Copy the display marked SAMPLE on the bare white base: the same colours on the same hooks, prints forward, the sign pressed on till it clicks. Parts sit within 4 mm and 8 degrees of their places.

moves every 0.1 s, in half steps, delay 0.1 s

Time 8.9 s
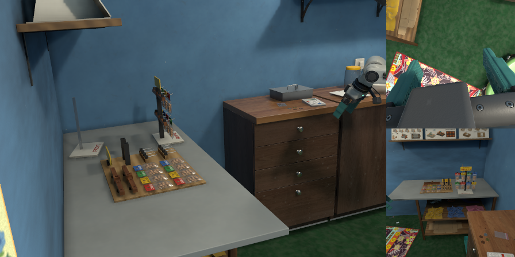C517 R649613629467586538576500565094e737563560

B507498502
B509497503
B511496503
B514495503
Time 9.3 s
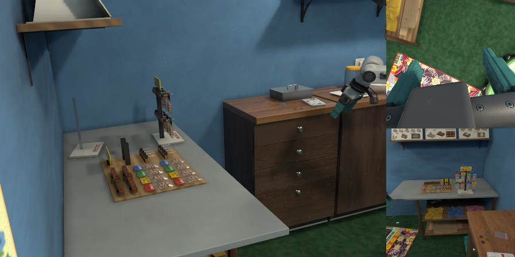C517 R646613629467586538575501566094e734563560

B516495504
B518494505
B520493506
B523492507
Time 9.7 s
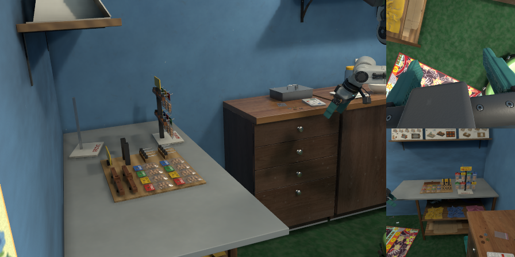C517 R639613630466586537574501567094e728563563

B525491507
B526491507
B528491507
B530490508
